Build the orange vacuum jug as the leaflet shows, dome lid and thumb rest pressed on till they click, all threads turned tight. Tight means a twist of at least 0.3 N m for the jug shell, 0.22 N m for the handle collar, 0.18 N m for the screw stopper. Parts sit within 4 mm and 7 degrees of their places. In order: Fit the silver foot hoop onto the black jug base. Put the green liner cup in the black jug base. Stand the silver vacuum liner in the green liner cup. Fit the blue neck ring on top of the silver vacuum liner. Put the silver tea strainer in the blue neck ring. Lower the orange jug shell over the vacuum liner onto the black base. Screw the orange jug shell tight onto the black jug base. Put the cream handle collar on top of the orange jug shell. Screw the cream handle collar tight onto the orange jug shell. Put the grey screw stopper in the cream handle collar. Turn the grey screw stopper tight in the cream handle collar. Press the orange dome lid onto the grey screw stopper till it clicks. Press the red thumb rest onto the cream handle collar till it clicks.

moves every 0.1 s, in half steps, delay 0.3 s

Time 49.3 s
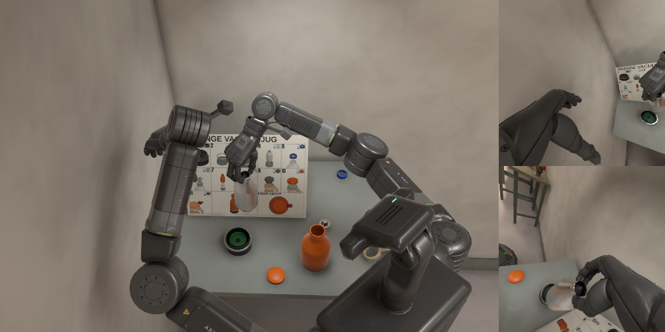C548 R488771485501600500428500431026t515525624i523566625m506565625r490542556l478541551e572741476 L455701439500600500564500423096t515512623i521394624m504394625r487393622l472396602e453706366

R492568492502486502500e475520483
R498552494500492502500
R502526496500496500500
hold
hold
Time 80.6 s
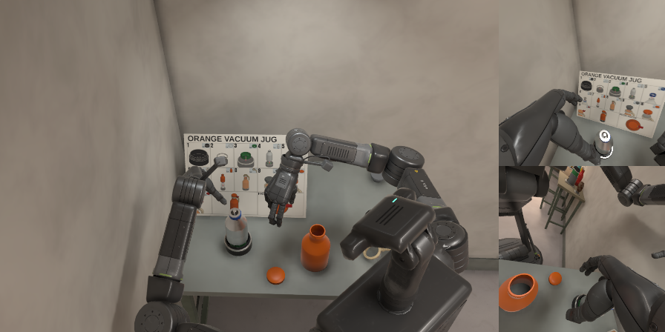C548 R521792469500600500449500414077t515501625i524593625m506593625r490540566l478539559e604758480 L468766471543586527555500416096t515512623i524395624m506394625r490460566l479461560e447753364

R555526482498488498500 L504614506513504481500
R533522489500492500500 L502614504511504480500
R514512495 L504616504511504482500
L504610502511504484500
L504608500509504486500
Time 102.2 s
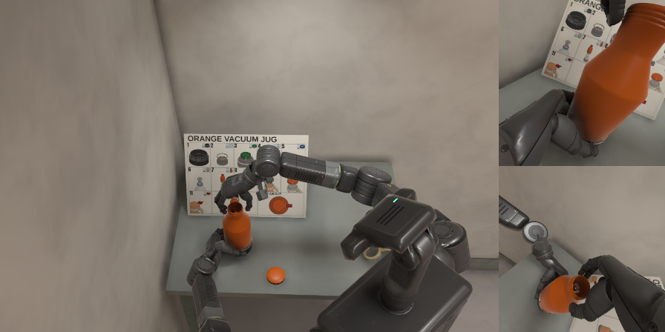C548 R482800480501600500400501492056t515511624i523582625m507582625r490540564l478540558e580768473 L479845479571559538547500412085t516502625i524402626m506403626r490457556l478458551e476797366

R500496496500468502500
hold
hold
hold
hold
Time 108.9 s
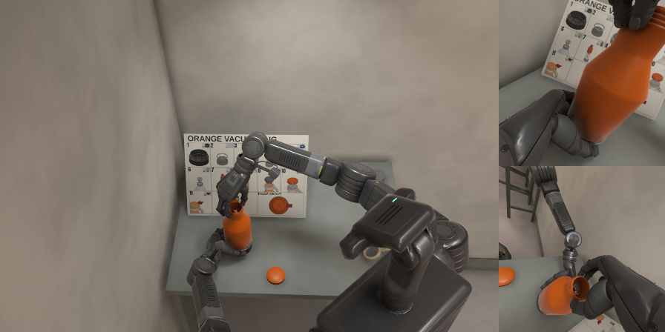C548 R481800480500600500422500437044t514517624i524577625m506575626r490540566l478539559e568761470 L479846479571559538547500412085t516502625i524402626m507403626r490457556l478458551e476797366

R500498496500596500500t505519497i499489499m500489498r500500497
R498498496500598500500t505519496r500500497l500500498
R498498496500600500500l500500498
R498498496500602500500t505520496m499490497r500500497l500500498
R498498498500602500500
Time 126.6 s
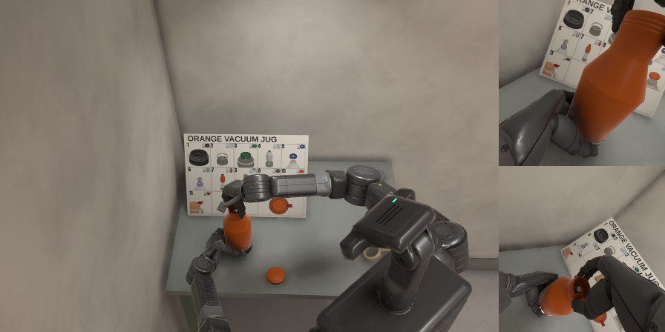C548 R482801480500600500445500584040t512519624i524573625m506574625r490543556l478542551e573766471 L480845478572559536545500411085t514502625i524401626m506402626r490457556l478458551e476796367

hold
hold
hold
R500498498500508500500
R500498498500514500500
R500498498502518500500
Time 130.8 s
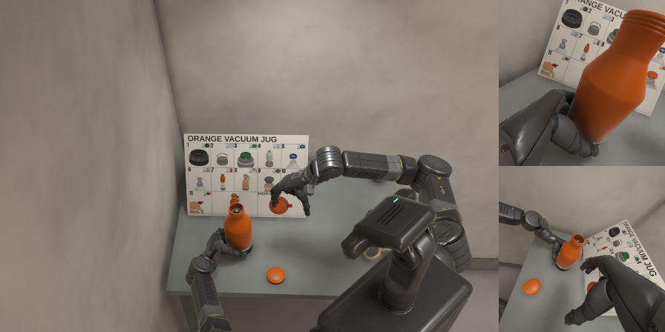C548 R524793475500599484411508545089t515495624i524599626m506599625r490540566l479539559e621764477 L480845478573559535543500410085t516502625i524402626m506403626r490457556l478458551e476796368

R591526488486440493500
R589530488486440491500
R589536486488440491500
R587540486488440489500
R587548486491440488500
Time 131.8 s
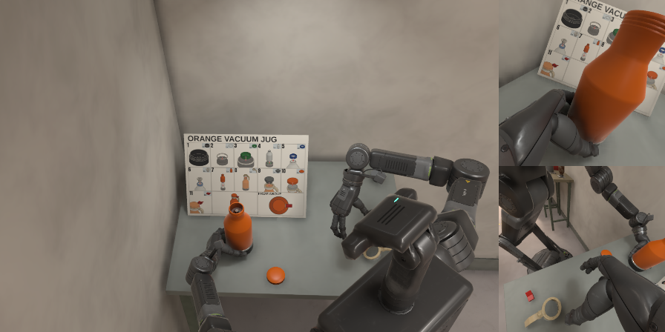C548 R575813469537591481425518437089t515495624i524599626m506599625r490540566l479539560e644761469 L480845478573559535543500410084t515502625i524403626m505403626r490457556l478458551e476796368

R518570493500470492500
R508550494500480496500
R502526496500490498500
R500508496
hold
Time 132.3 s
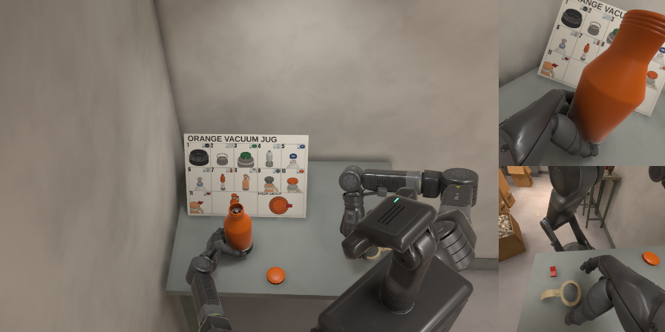C548 R586833467549587495454521414089t515495624i524599626m506599625r490540566l479539560e640768468 L480845478573559535543500410085t515502625i524402625m505402625r490457556l478458551e476796368

R500498498
R502502498t500502500i500498500m500497500
R510518496t500505500i500496500m500495500
R518536495500498500500i500496500m500495500
R522542495t500504500i500496500m500495500
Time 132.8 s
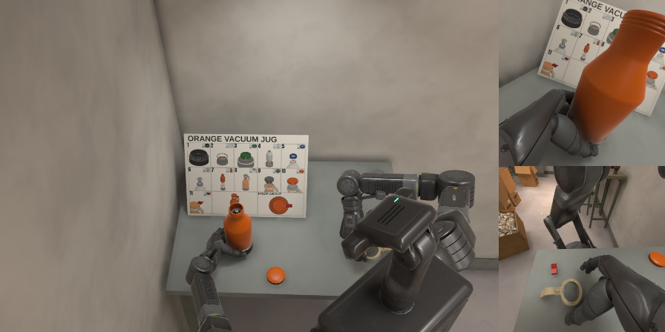C548 R586835467550586496456522413089t515495624i524599626m506599625r490540566l479539560e639770468 L480845478573559535543500410085t515502625i524402625m505402625r490457556l478458551e476796368

R518534495t500504500i500496500m500495500
R510516496t500504500i500496500m500495500
R504504498t500504500i500496500m500495500
Rt500504500i500496500m500495500
Rt500504500i500496500m500495500
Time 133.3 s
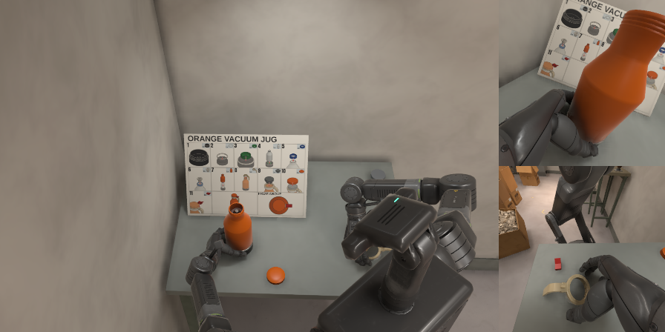C548 R590844467550586497457521412075t515501625i524592626m506591625r490540566l479539560e640772466 L480845478573559535543500410085t515502625i524402625m505402625r490457556l478458551e476796368

Rt500504500i500496500m500495500
Rt500504500i500496500m500495500
Rt500504500i500496500m500495500
Rt500504500i500496500m500495500
Rt500504500i500496500m500495500
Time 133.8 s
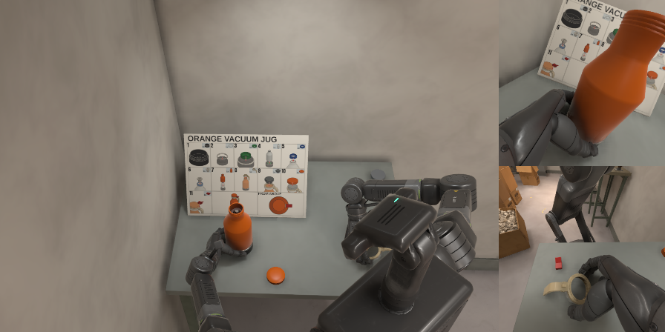C548 R590844467550586497457521412064t515507625i524587626m506584625r490540566l479539560e640772466 L480845478573559535543500410085t515502625i524402625m505402625r490457556l478458551e476796368

Rt500499500i500495500m500501500
Ri500495500m500501500
Ri500495500
Rt500505500i500499500m500497500
Rt501514499i499496499m500493499r500500498l500500498
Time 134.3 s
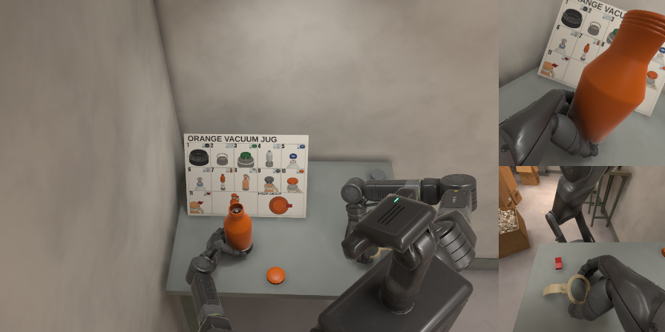C548 R590844467550586497457521412056t515509625i524580626m506580625r490540566l479539560e640772466 L480845478573559535543500410085t515502625i524402625m505402625r490457556l478458551e476796368

Rt502522498i499493499m500490498r500500497l501500497
Rt502521498i499491499
Rt501521497i499488498m500488497r500500497l501501497
Rr500500497
Rl500500498
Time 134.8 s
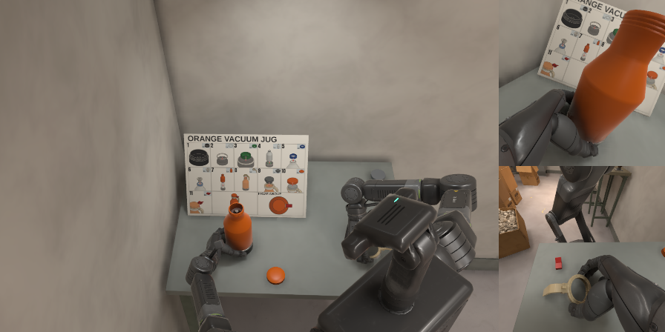C548 R590844467550586497457521412053t515511624i524579625m506579625r490540564l479539558e640772466 L480845478573559535543500410085t515502625i524402625m505402625r490457556l478458551e476796368

R498496498t501521497r500500497l500500498
Re498494504
Rr500501497l500501498 Lt503469500i498514502
hold
R500498496
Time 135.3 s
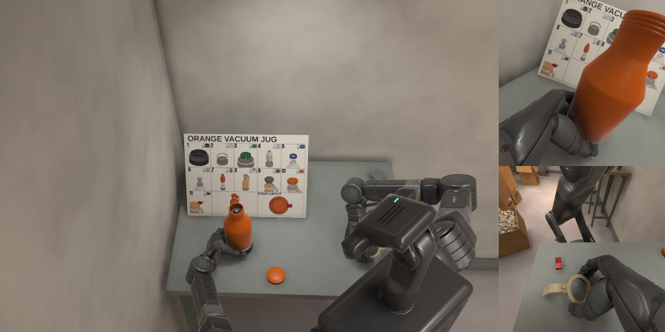C548 R590844467550587497457521412051t515512624i524578625m506578625r490540560l479540554e640772466 L480845478573559535543500410085t515502625i524402625m505402625r490457556l478458551e476796368

R492484496t500521497r499501498l500501498
R480458497500502500500
R474430501502508504500
R478408503502518506500t501521497r500502499
R476398503502528508500
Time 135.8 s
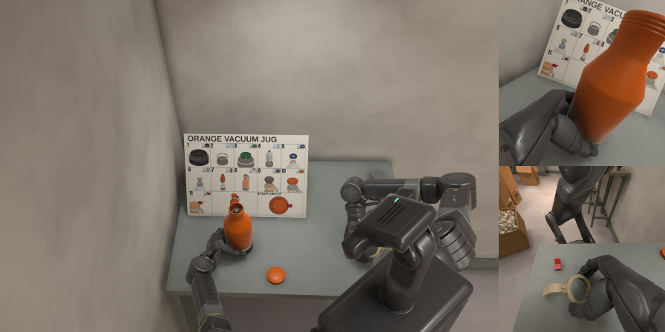C548 R589842467550586497457521412051t515512624i524578625m506578625r490541557l478541552e640771467 L480845478573559535543500410085t515502625i523402625m505402626r490457556l478458551e476796368

R464398504502534510500
R448406506502538510500
R436418507504540510500
R424426508503542512500
R418434508505542512500
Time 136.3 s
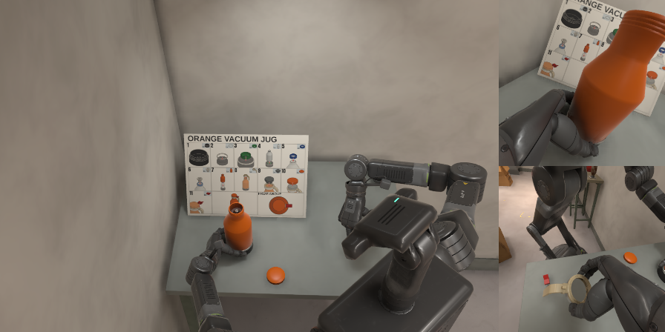C548 R581819468542590488438519424051t515512624i524578625m506578625r490543556l478541551e644763468 L480845478573559535543500410085t515502625i523402625m505402626r490457556l478458551e476796368

R414440508507544512500 Lt501469499m501517499
R412448508509546512500e475494515
R408456508510548510500
R406462508512548511500
R400464507512548511500
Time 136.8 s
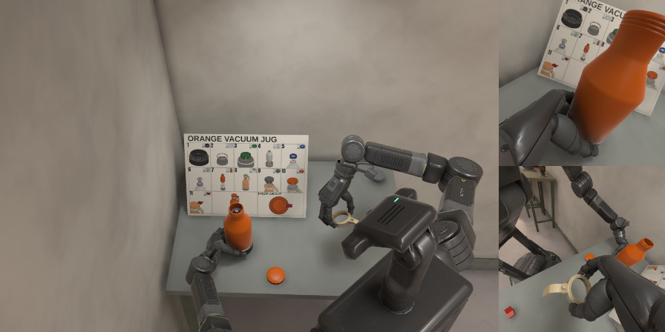C548 R561802470528594480414515451051t515512624i524578625m506578625r490543556l478541551e640761471 L480845478573559535543500410085t515502625i523402625m505402625r490457556l478458551e476796368

R400470507514548509500
R400474507514548507500
R400478507514546507500
R398482507514544507500
R396486507514544505500
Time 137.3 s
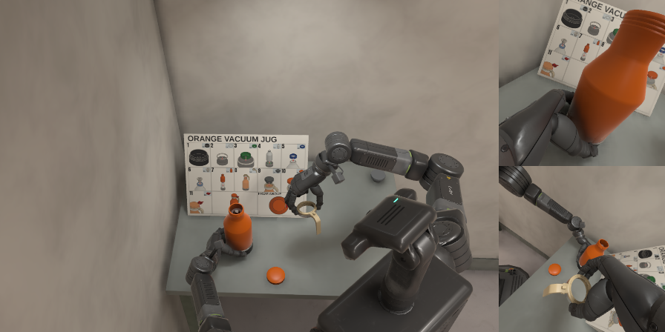C548 R535793473510598481401509494051t515512624i524578625m506578625r490543556l478541551e628762476 L480845478573559535543500410085t514502625i523402625m506402625r490457556l478458551e476796368

R396490507514542503500 Lt503469500i499514502
R394492507514540501500
R400496507514536499500
R406500508512532499500
R420506506510524498500
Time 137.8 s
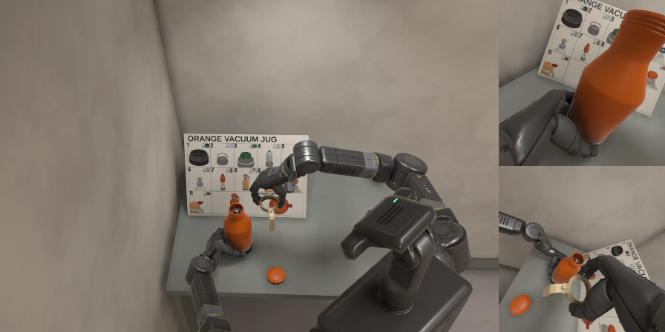C548 R505789477500600491407503537051t515512624i524578625m506578625r490543556l478541551e605764479 L480845478573559535543500410085t514502625i523402625m506402625r490457556l478458551e476796368

R440512505508518500500
R462512502506512500500
hold
hold
hold
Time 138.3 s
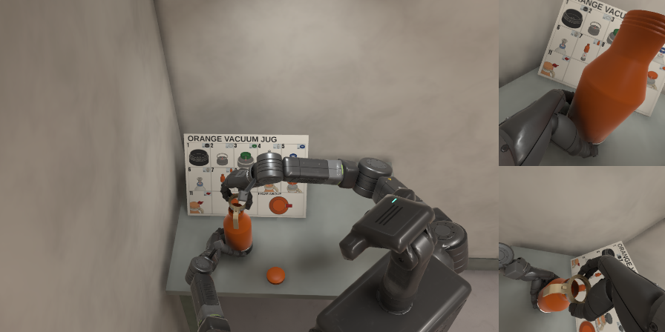C548 R483790479499600500418500558051t515512624i524578625m506578625r490543556l478541551e580763475 L480845478573559535543500410085t515502625i524402626m506402625r490457556l478458551e476796368

R502500498
hold
hold
R502500498 Lt504469500m500517499
hold
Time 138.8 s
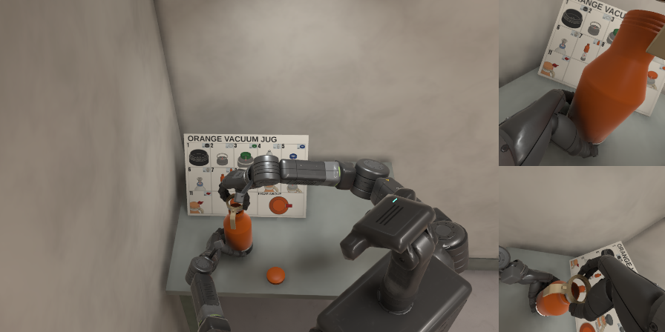C548 R482790480499600501419499559051t515512624i524578625m506578625r490543556l478541551e578763474 L480845478573559535543500410085t515502625i524402626m506402625r490457556l478458551e476796368

hold
hold
hold
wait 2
R500500498
R500504500
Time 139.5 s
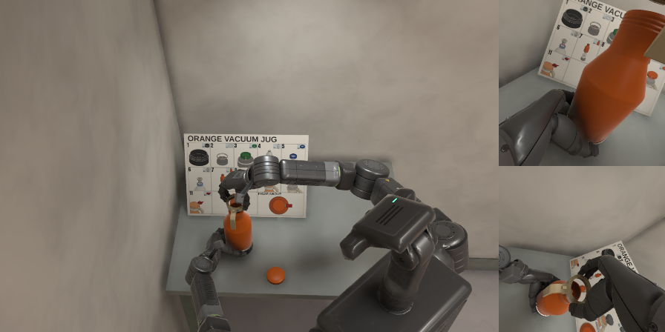C548 R482791480499600501419499559051t515512624i524578625m506578625r490543556l478541551e578763474 L480845478573559535543500410085t516502625i524402626m506403625r490457556l478458551e476796368

R500508498500500498500
R500510498
R498510498 Lt501469500
R500508498
R500508498
R500510498
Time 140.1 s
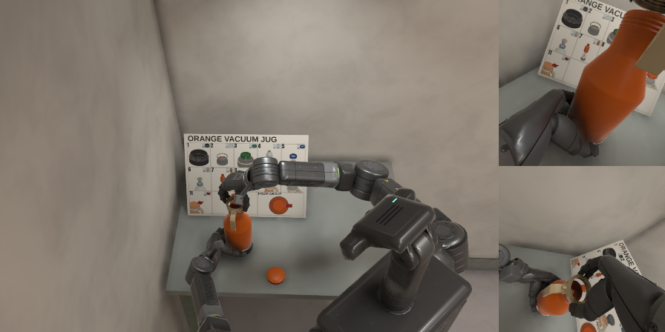C548 R482793480500600501419500559051t515512624i524578625m506578625r490543556l478541551e578764474 L480845478573559535543500410085t516502625i524402626m506403625r490457556l478458551e476796368

R500510498t502521497
R502508498
R502506498
R502506498
R500504498
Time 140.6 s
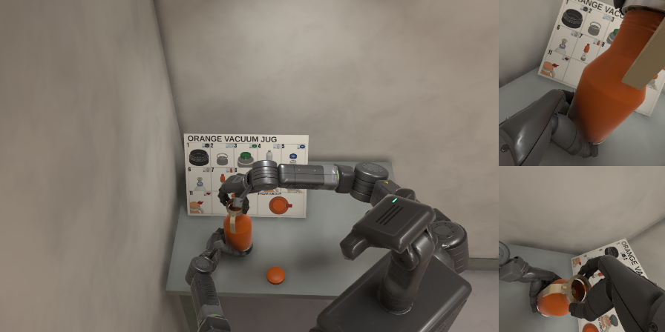C548 R481796480500600500419500559051t515512624i524578625m506578625r490543556l478541551e578766473 L480845478573559535543500410085t515502625i524402626m506403625r490457556l478458551e476796368

hold
hold
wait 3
R502496498
hold
hold
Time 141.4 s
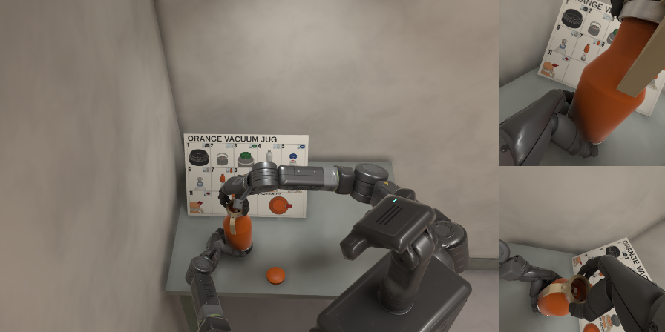C548 R482798480500600500419500559051t515512624i524578625m506578625r490543556l478541551e578766473 L480845478573559535543500410085t515502625i524402626m506403625r490457556l478458551e476796368

hold
R502498498500520500500
R500500498500558500500
R498502498500586500500
R500504500502596500500
R500504500502596498500
R502504500500596498500
R502504500500578498500
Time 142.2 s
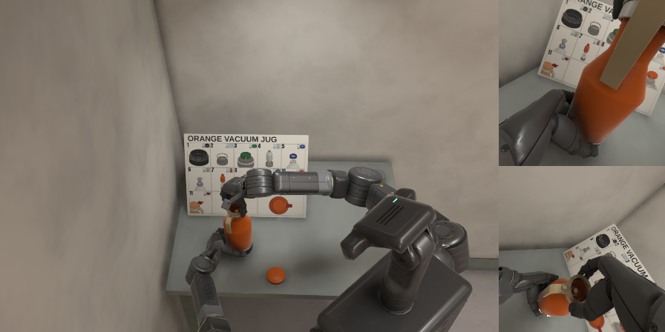C548 R482798480500600500444500583051t515511624i524578625m506578625r490543556l478541551e572767470 L480845478573559535543500410085t515502625i524402626m506403625r490457556l478458551e476796368

R502504498502538498500
Lt503469500
R504502500500502500500
hold
hold
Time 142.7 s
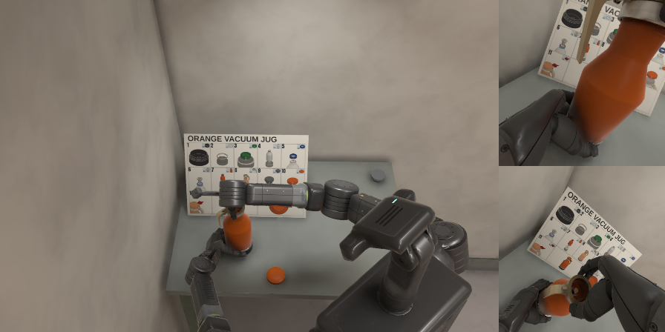C548 R481798480501600500509500600051t514511624i524577625m506578625r490543556l478541551e556767460 L480845478573558535543500410085t515502625i524402626m506403625r490457556l478458551e476796368

hold
R502498498
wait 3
R502498498
Rt504522497i499490499m500490498
hold
hold
R502500500t502515498i499493499m500493498
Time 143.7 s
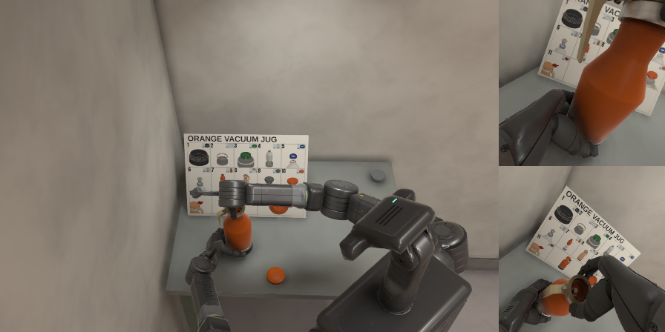C548 R482798480501600500510500599051t514511624i524577625m506578625r490543556l478541551e556767460 L480845478573559535543500410085t515502625i524402626m506403625r490457556l478458551e476796368

R500504500500502500500t500504500i500498500m500498500
Rt499499500i500501500m500501500
R502500500500504500500t500499500
R502488500t500499500i500502500m500502500e496486504
R502472498t500498500i500503500m500503500e497468512
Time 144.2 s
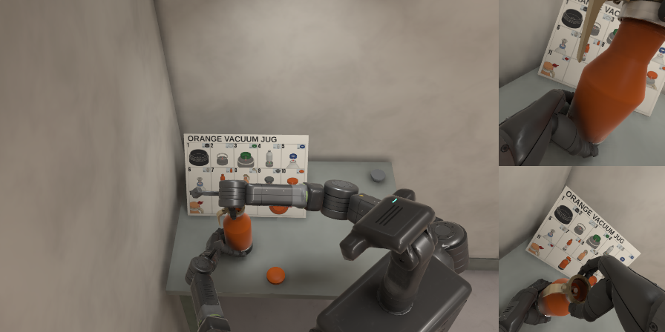C548 R482798480501600500511500599052t515511624i524578625m506578625r490543556l478541551e556767460 L480845478573559535543500410085t515502625i524402626m506403625r490457556l478458551e476796368

R502460498t500495500i500508500m500508500r500499502l500499501e497458516
R502460498500492500500t500489500i500513500m500514500r500498504l500499503
R502474500500454500500i500513500m500513500r500497505
R502490500500412500500t500494500r500498506l501499506
R506498500500390502500r500500504l500500504
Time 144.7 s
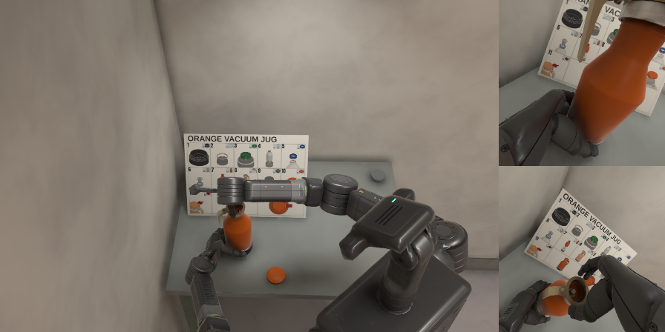C548 R481794480501600500512500599060t515507624i524582625m506583625r490543556l478541551e555762462 L480845478573559535543500410085t515502625i524402626m505403625r490457556l478458551e476796368

R506500498498386502500r500500504l500500503e590502548
R504498498498386502500l500500502
R502498498502394504500r500500502
R506504496511432519500r500500502
R512512493516474535500r500500501l501500501
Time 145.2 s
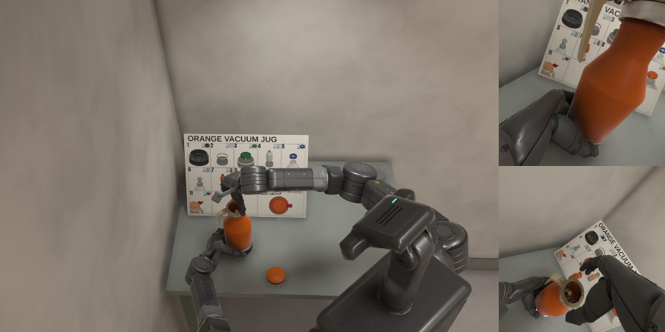C548 R482791480501600500452500588082t515498624i524595626m506595625r490541563l478540557e572762472 L480845478573559535543500410085t515502625i524402626m506403625r490457556l478458551e476796367

R518516491520494543500
R515514487518500543500l500499501
R489508467511496527500
R460504452504492510500
R434498455500490502500
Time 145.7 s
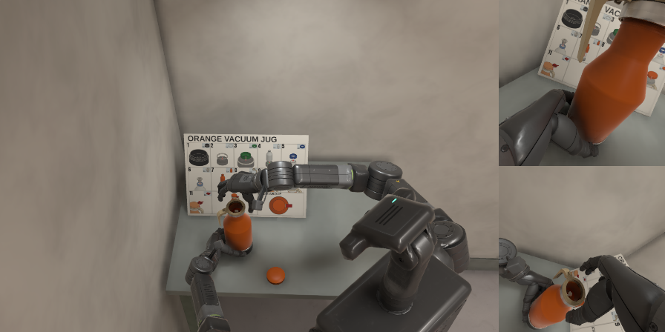C548 R483793480480597510412478542082t515498624i524595625m506595625r490540566l479540559e591769476 L480845478573559535543500410085t515502625i524402626m506403625r490457556l478458551e476796368

R427500473500490498500e434490489
R428500497500490500500l501500500e438480491
R433496519500490500500
R446496540500490500500
R461496556500490502500
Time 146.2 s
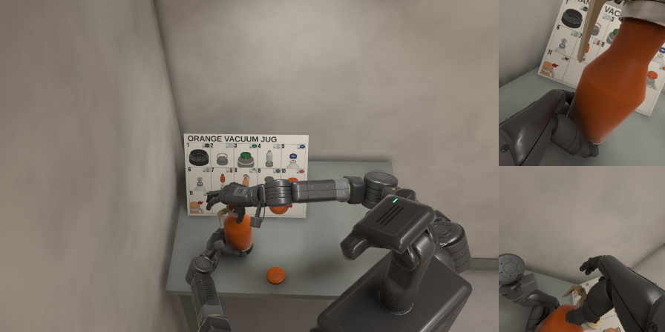C548 R474794472468594512413465536082t515498624i524595625m506595625r490540566l478539560e585773472 L480845478573559535543500410085t515502625i524402626m506403625r490457556l478458551e476796368

R483498567500490502500
R505498570502490502500
R529498563502490500500t499502500
R548498554500490500500 Lt499469499
R562498535500490502500
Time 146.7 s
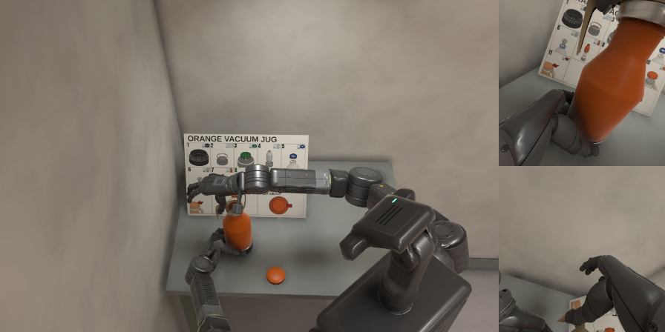C548 R459794483467594509410466527083t516497624i524595625m506595625r490540566l479539560e575767471 L480845478573558535543499410085t517502625i524402626m505403625r490457556l478458551e476796368

R571500515500488502500
R574500491500488500500t498499500
R569500469500488498500
R555500446500490498500t499498500e558500509
R539498432500490500500t500498500
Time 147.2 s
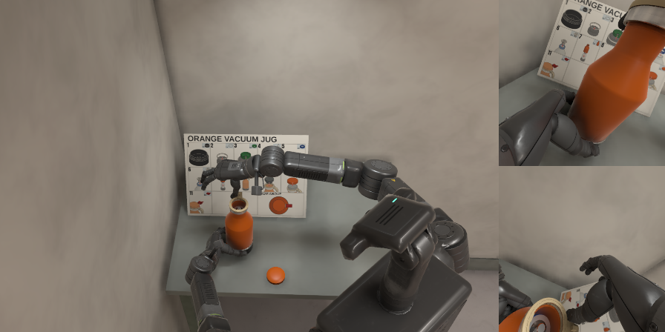C548 R471794495466594506408465518080t516500624i524595625m506595625r490540566l479539560e587765476 L480845478573559535543500410085t517502625i524402626m506403625r490457556l478458551e476796368

R518498421498488500500t501497500
R498498420498488500500
R473498425500490500500
R455498436500490500500t502499500
R438498453500490500500
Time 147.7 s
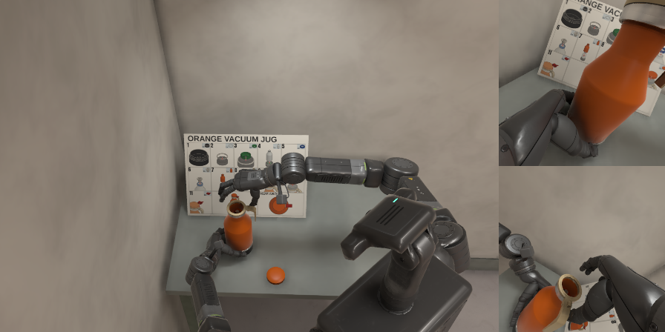C548 R483795483465594504407465510081t513500625i524595625m506595625r490540566l479539560e600767478 L480845478573559535543500410085t514502625i524402626m506403625r490457556l478458551e476796367

R427500473500490500500t503500500
R428498499500490500500t503501500
R433496521500490500500
R446496542500490500500t501503500
R461496556500490502500t500504500
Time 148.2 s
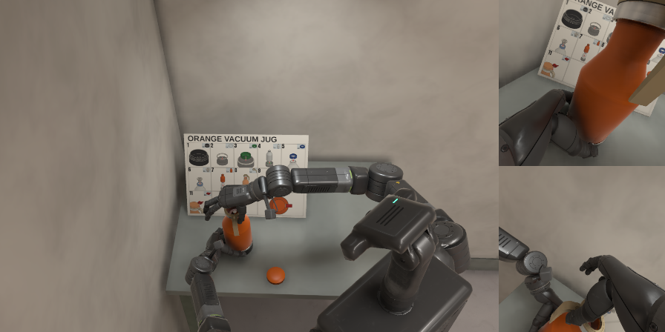C548 R471795467466594500406466500084t514496624i524595625m506595625r490540566l479539560e587768475 L480845478573558535543500410085t515502625i523402626m506403625r490457556l478458551e476796368

R483496565500490502500t499505501
R507498566502490500500t498504501
R529498563502490500500
R550500552502490502500t497501500
R564500535500490500500
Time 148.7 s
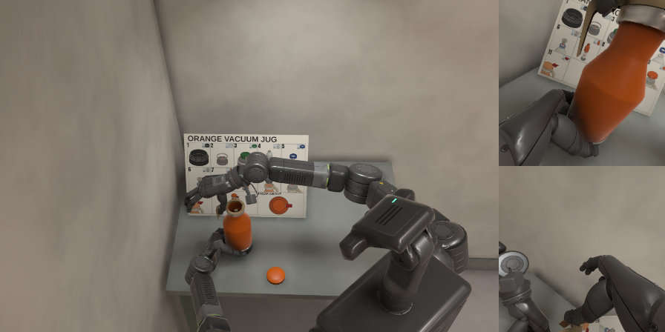C548 R459795477466594496406466492083t517497624i524595625m506595625r490540566l479539560e574765472 L480845478573559534543499410085t516502625i523402626m506403625r490457556l478458551e476796368

R573500515500488500500t498498499e559506519
R575498489500488500500t499497499
R572500467500490500500t499496499
R557498447500490500500t500495500
R541498434500490500500t500496500
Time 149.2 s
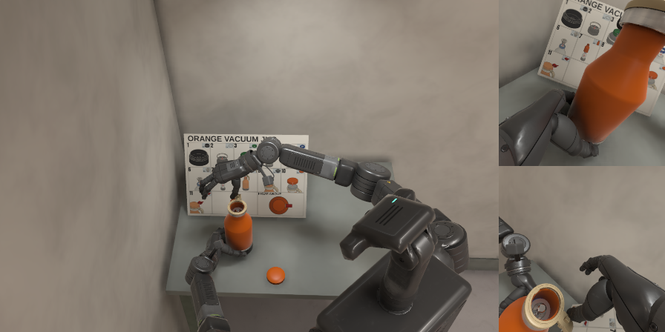C548 R471795490466594493408465482078t515502625i524595625m506595625r490540566l479539560e582766474 L480845478573559535543500410085t515502625i524402626m506403625r490457556l478458551e476796367

R517498425500488498500
R501496426500490498500t502498500
R492474456500494494500
R492458494505498484500
R491468522509498470500t502501500
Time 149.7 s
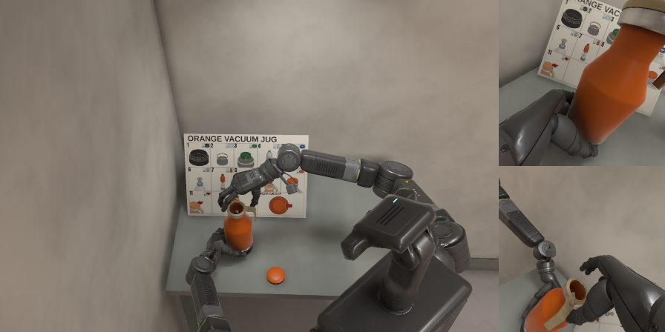C548 R484795477467594490410466474082t513498624i524595625m506595625r490540566l479539560e596769476 L480845478573559535543500410085t514502624i524402626m506403625r490457556l478458551e476796367

R490494534514500461500t501502500e434438505
R491506532514500463500t500502500
R493506526511500470500
R497504514507500484500
hold
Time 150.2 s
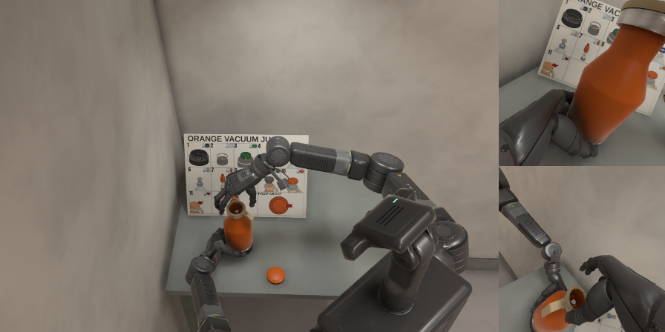C548 R483791476486599495406485469083t515497624i524595625m506595625r490540566l479539560e587759478 L480845478573559535543500410085t514502624i523402626m506403625r490457556l478458551e476796368

hold
R502498498500500500500
hold
hold
R500510498t500503500i500498500m500497500
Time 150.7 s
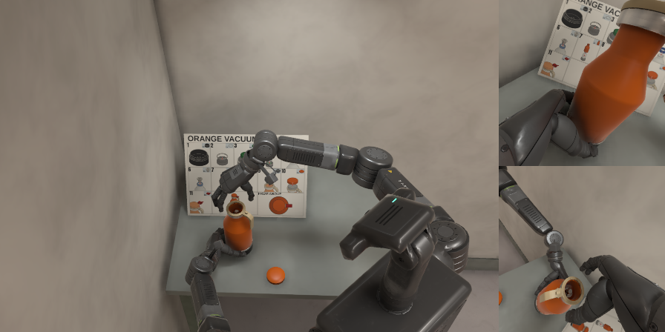C548 R482792480500600500405500469082t515498624i524595625m506595625r490540566l479539560e580754477 L480845478573559535543500410085t514502624i523402626m506403625r490457556l478458551e476796368

R500524498500502500500t500505500i500495500m500495500
R502532498t500505500m500495500
R502528498500502500500t500505500i500495500m500495500 Lt503469500i500513502
R502516498t500505500i500495500m500495500
R500504496500502500500t500505500i500495500m500495500
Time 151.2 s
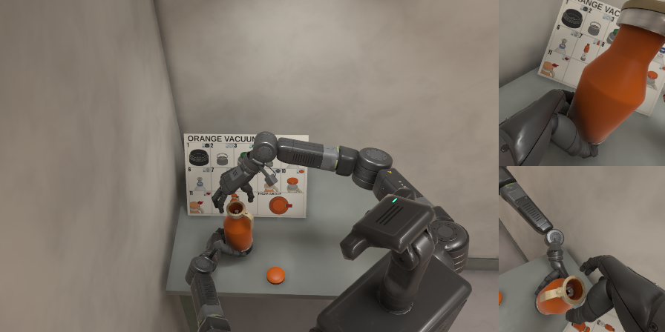C548 R482795480500600500405500469077t515501624i524593625m506593625r490540566l479539560e580756477 L480845478573559535543500410085t514502624i524402626m506403625r490457556l478458551e476796368

R500498496t500505500i500495500m500495500
Rt500504500i500495500m500495500
R502498498t500504500i500495500m500495500
R502498498500502500500t500504500i500495500m500495500
Rt500504500i500495500m500495500
